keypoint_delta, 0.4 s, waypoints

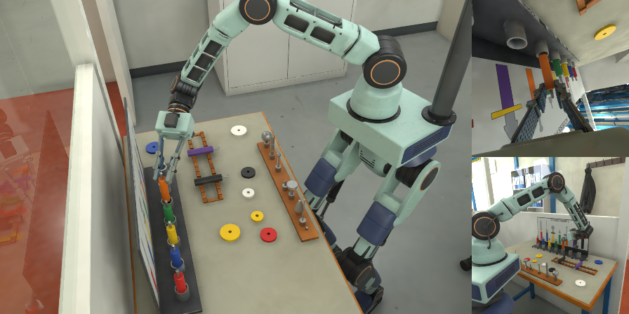R -231 814 838, -17 42 -89, 98 0 -19, 20. Base. Camera 946, -3 67 74, 100 4 0

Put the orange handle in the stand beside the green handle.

R500529499521502497480502505 B500500500
